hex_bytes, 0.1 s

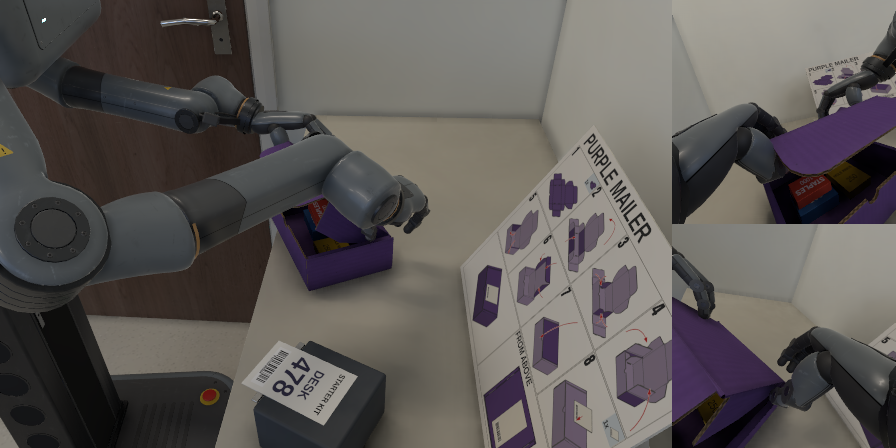R 62 527 718, -14 93 35, 72 -15 68, 35, tips 17 21 124, 26 73 125, 6 73 125, -15 74 121. L -45 500 852, 48 77 -42, -87 47 -14, 15, tips 17 -33 122, 25 -64 124, 6 -65 124, -14 -64 121. Base. Camera 1394, -1 59 81, 100 2 0

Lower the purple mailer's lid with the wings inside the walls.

8107E77738237FC8068137FF7CF7F580282180180082280180681A800800800800800800800DB7800800800800800800800800800800800800800800800
